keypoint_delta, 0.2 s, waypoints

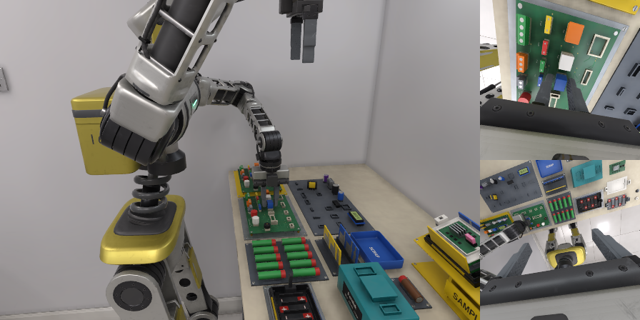R 123 25 660, 0 100 0, 3 0 -100, 110. L 84 487 895, 0 100 0, 100 0 8, 27. Base. Camera 523, -1 35 94, 100 3 0

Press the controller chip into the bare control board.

R500500500 L500491501500501498500501498 B499500500
